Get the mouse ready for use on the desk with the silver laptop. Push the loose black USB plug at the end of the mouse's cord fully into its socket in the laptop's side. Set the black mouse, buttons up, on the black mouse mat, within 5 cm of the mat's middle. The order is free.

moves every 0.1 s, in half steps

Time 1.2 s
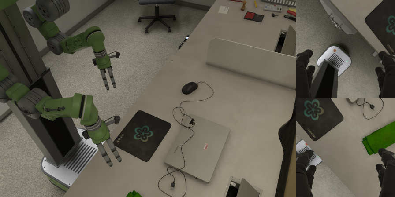C548 R452710375517599502540495409126t518426647i518574647m482574647r482426647e380680408 L439723487511599493523491403126t518574647i518426647m482426647r482574647e371692527

R498498500 L498500500
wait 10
R499500496496498501500
R500502488490496502500
R499502478486492501500
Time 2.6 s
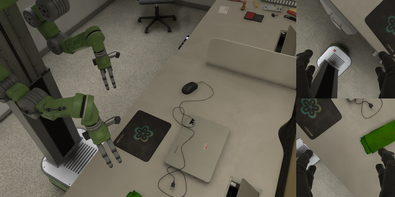C548 R452710373516599498542492410126t518426647i518574647m482574647r482426647e380680408 L439723487512599493523491403126t518574647i518426647m482426647r482574647e371692527

R501502467480488502500
R504500458472486504500
R506496450467482507500
R506492442461478508500e511496504 L498498502
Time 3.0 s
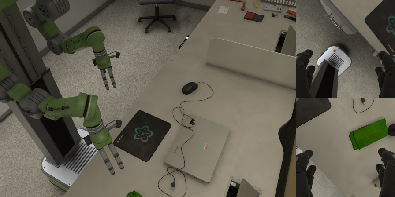C548 R453710363514597480553476419126t518426647i518574647m482574647r482426647e382680408 L439723487512599493523491403126t518574647i518426647m482426647r482574647e371692527

R511486434455474511500e511494506
R514478430450470513500e512496508
R519466426444468516500e514498507
R527454425441464519500e516498509
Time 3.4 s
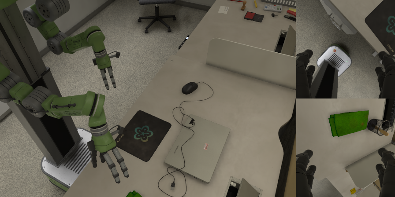C548 R457705347512586450572458445126t518426647i518574647m482574647r482426647e384679409 L439722487512599493523491403126t518574647i518426647m482426647r482574647e371692527

R536442427435460522500e516498509
R546428435432458525500e517498511
R554416446428456527500e517498511
R567402459425454530500e517498513
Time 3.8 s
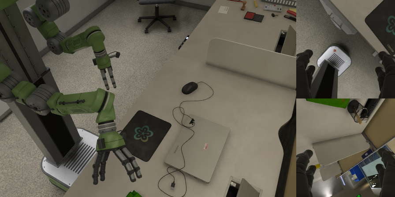C548 R467689333518556419590458491126t518426647i518574647m482574647r482426647e388678411 L439723487512599493523491403126t518574647i518426647m482426647r482574647e371692527

R574390472421452535500e517498511
R576374480414454540500e516496507
R568360484409458544500e510494500
R566352492406462548500
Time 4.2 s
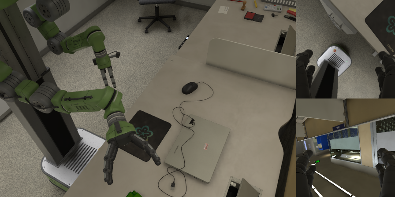C548 R483661328536511407593496536126t518426647i518574647m482574647r482426647e391677412 L439723487511599493523491403126t518574647i518426647m482426647r482574647e371692527

R566354511403466553500
R570366532401468555500
R575382554400470558500
R578406572398474560500
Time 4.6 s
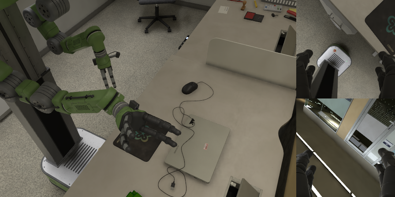C548 R500634336559470425573559535126t518426647i518574647m482574647r482426647e393674410 L439723487512599493523491403126t518574647i518426647m482426647r482574647e371692527

R579430584398476560500
R573456587400478560500
R564478583400482560500
R554500574400484560500
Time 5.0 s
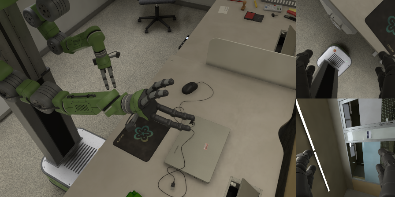C548 R516626354583461461537592486126t518426647i518574647m482574647r482426647e395672408 L439723487511599493523491403126t518574647i518426647m482426647r482574647e371692527

R544522564402486559500
R536542554406486558500
R527558543411486555500
R517572531417486554500
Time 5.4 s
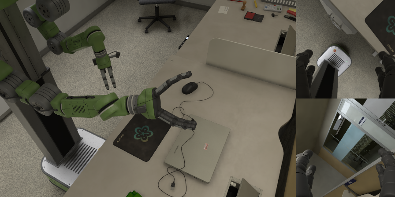C548 R524637365598482489506572431126t518426647i518574647m482574647r482426647e396671404 L439723487512599493523491403126t518574647i518426647m482426647r482574647e371692527

R506580519421486553500
R495582507427486552500
R487580495435486550500e505488483
R479576486442486547500e505490485
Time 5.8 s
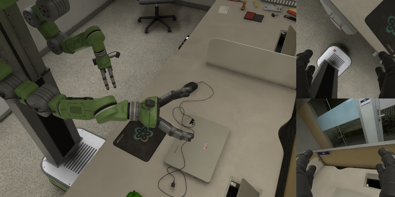C548 R523655366599516499495529404126t518426647i518574647m482574647r482426647e396669401 L439723487512599493524490403126t518574647i518426647m482426647r482574647e371692527

R476570483450488543500e503490487
R471562479455488540500e504486489
R469556478461490537500e502488489
R469544478468492531500e502490491
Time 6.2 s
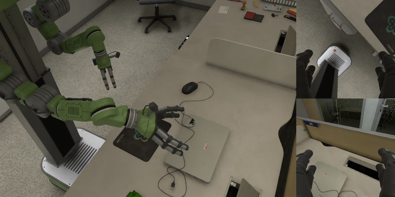C548 R518669361591542498499497400126t518426647i518574647m482574647r482426647e396667399 L439722487511599493523491403126t518574647i518426647m482426647r482574647e371692527

R472536481475492526500e505492493
R476528485480494521500e503494493
R481520488485496515500e503494495
R488512492492498510500e504494497
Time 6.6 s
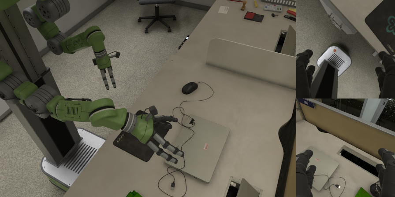C548 R513675358585553495505483402126t518426647i518574647m482574647r482426647e397666398 L439722487512599493523491403126t518574647i518426647m482426647r482574647e371692527

R493504497497498505500e504496497
R496500501498500502500e504498497
hold
hold
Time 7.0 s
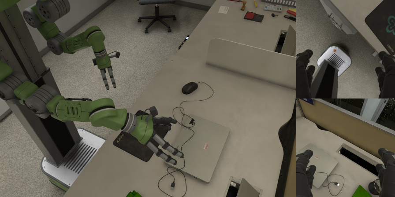C548 R513676358584555495505482402126t518426647i518574647m482574647r482426647e397666398 L439723487512599493523491403126t518574647i518426647m482426647r482574647e371692527

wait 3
R496496503
R495496503
hold
hold
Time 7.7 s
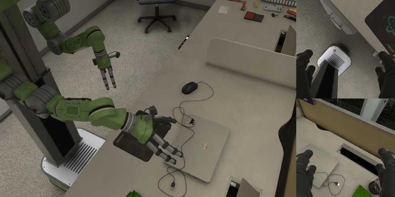C548 R512675358584555495505482402126t518426647i518574647m482574647r482426647e397666398 L439722487512599493523491403126t518574647i518426647m482426647r482574647e371692527

hold
L500500502
L507500505502498498500
L519502510505494493500
L533504520510490488500
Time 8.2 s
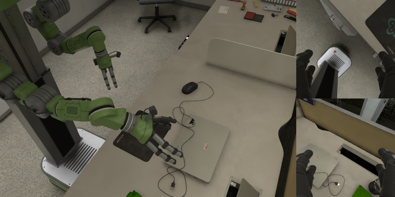C548 R512675358584555495505483402126t518426647i518574647m482574647r482426647e397666398 L441723488514599495525491404126t518574647i518426647m482426647r482574647e371693526

L547506527513486483500e509502494
L561504536516484478500
L573498544519480474500
L586494549522476467500
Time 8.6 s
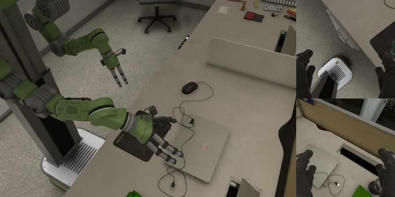C548 R512675358584555495505482402126t518426647i518574647m482574647r482426647e396666398 L453724495527596508535498406126t518574647i518426647m482426647r482574647e374694524

L597484553524474460500e531516483
L606472560527474455500e529510484
L613458562528474449500e533510481
L619444561527476445500
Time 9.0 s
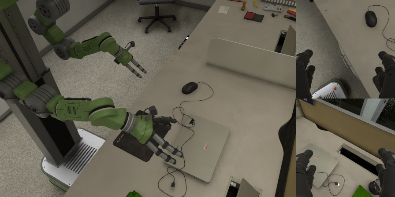C548 R512675358584555494505482402126t518426647i518574647m482574647r482426647e396666398 L476718507550581532552501415126t518574647i518426647m482426647r482574647e381697520

L622426556528480439500
L622408548529482435500e548512478
L620394538528488431500e548504478
Re502496500 L617380523528496431500e554504476
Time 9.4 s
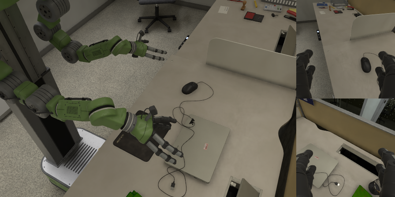C548 R513675358584555494505482402126t518426647i518574647m482574647r482426647e396666398 L503700518572545552562492422126t518574647i518426647m482426647r482574647e392699516

L613370505528504431500
L609362485528510431500e565498476
L605360464531520432500
L598366443530530441500
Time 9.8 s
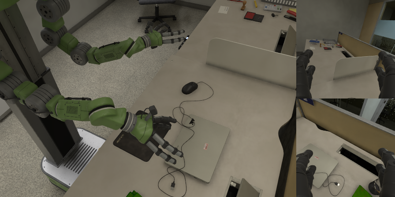C548 R513675358584554494505482402126t518426647i518574647m482574647r482426647e396666398 L526671516585496552551481416126t518574647i518426647m482426647r482574647e405699511

L593378425530538449500e570488481
L589390408532544457500e569476486
L584410395532550467500e571474487
Re504498497 L581432387532554479500e571474489
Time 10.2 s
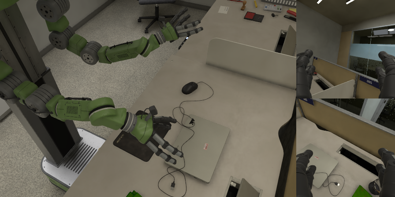C548 R513675358584555494505482402126t518426647i518574647m482574647r482426647e396666398 L546648497589461522520490402126t518574647i518426647m482426647r482574647e420695507

Re504494497 L576454386533554491500e572470491
L573478391531552504500e568462494
L567502400531550514500
Re505506497 L561518412531548522500
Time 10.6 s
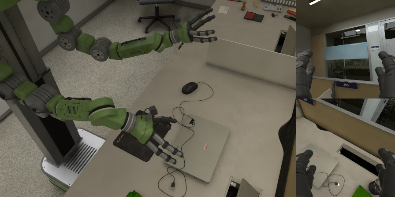C548 R513675358584555494505482402126t518426647i518574647m482574647r482426647e396666398 L562642473590460481484511402126t518574647i518426647m482426647r482574647e433688505

L554534425528542529500
L546546445528536535500
L539558461527528541500
L532558479525522544500
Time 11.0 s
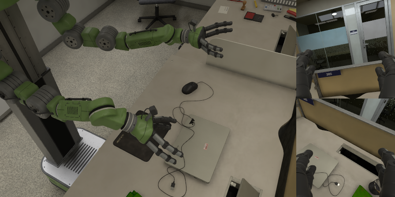C548 R513675358584555494505482402126t518426647i518574647m482574647r482426647e396667398 L573653460587487453456522413126t518574647i518426647m482426647r482574647e443671506

L525558493524516544500
L518556507521510543500
L512552516520506539500
L506546521520502535500
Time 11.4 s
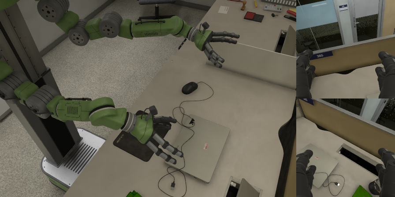C548 R513675358584555494505482402126t518426647i518574647m482574647r482426647e396667398 L578666460582520446443520420126t518574647i518426647m482426647r482574647e449655507

L501538526517500533500
L497530527514498528500
L497524523511496522500
L495518517510496516500
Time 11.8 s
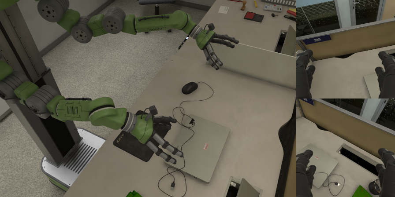C548 R513675358584555494505482402126t518426647i518574647m482574647r482426647e396667398 L578674465576541450440516422126t518574647i518426647m482426647r482574647e453650509

L495508513506498511500
L493504508504498507500
hold
L496498499500500500500
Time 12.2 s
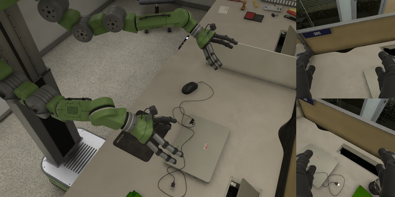C548 R513675358584555494505482402126t518426647i518574647m482574647r482426647e396667398 L578676467574547453440515421126t518574647i518426647m482426647r482574647e454649509

hold
hold
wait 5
L492496502
hold
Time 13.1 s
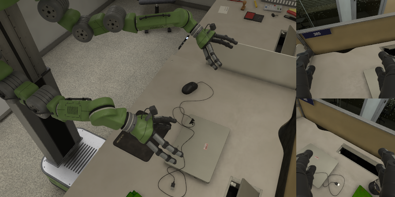C548 R513675358584555494505482402126t518426647i518574647m482574647r482426647e396667398 L578676467575547453440515421126t518574647i518426647m482426647r482574647e454649509

L492496500
hold
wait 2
L496498501
R496504501e504502497 L496504501e506508499
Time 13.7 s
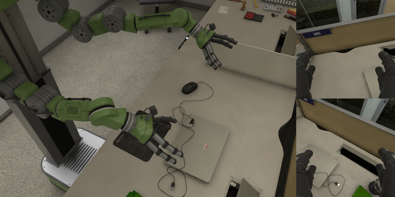C548 R513675358584555494505482402126t518426647i518574647m482574647r482426647e396667398 L578676467574547453440515421126t518574647i518426647m482426647r482574647e454649509

R496514501e504512497 L496512501e506518499
R496524501e504522497 L496524499e506526499
R498530498e505530497 L496530499e506532499
R498538498e504538497 L496538499e506540499
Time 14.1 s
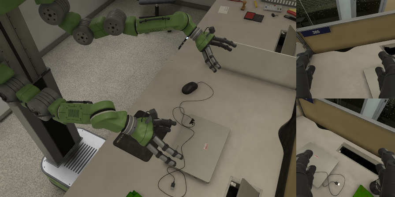C548 R513680358584555494505482402126t518426647i518574647m482574647r482426647e396671398 L578680467574547453440515421126t518574647i518426647m482426647r482574647e454654509

R496548501e504544497 L496546501e506548499
R496554501e502548498 L496552501e506550499
R496558501e502550498 L494556501e504552499
R496550501e504546497 L494550501e504548499
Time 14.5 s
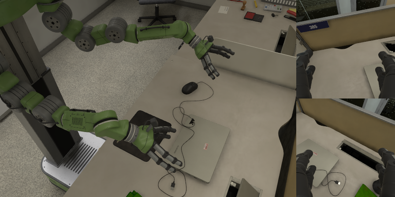C548 R513691358584555495505482402126t518426647i518574647m482574647r482426647e396682398 L578692467574547453440515421126t518574647i518426647m482426647r482574647e454665509

R496544501e504542497 L496542499e506544499
R496540501e504540497 L496540499e506542499
R496544501e504542497 L496542499e506542499
R496544499e504542497 L496542501e506544499
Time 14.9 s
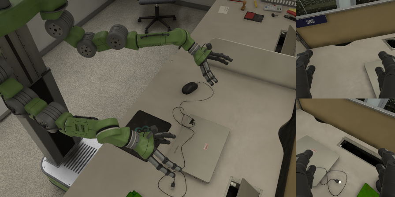C548 R513701358584555495505482402126t518426647i518574647m482574647r482426647e396692398 L578701467574547453440515421126t518574647i518426647m482426647r482574647e454675509

R498546498e504542497 L496544501e506544499
R498542500e504540497 L496542501e506542499
R496538501e504538497 L496538499e506540499
R496536501e504538497 L496534499e506540499
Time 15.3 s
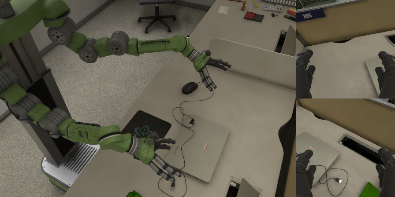C548 R513710358584555495505482402126t518426647i518574647m482574647r482426647e396701398 L578711467574547453440515421126t518574647i518426647m482426647r482574647e454684509

R496540501e504540497 L496540501e506542499
R496544501e504542497 L496542501e506542499
R496542501e504540497 L496542501e506542499
R498540498e504540497 L496540499e504540497
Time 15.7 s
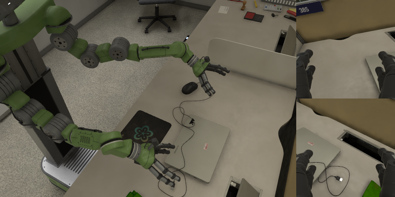C548 R513719358584555495505482402126t518426647i518574647m482574647r482426647e396710398 L578720467574547453440515421126t518574647i518426647m482426647r482574647e454693509

R498540498e504540497 L496540499e506542499
R496544501e502542498 L496542499e506544499
R496542501e502540498 L496540501e506542499
R496538501e504538497 L496538501e504540499
